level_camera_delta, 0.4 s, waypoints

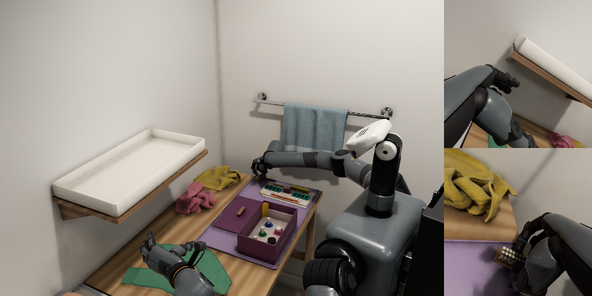R 147 943 1613, -3 100 2, -43 -3 90, 6, tips 18 29 107, 25 59 108, 6 44 71, -13 40 63. L -166 663 799, 9 28 95, 99 10 -12, 96, tips 17 13 122, 29 -106 123, 6 -107 125, -18 -107 121. Base. Camera 974, -2 43 90, 100 4 0

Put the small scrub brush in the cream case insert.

R500488500500500500494t500503499i500496499m500500496r500501496 L500500499 B500500500
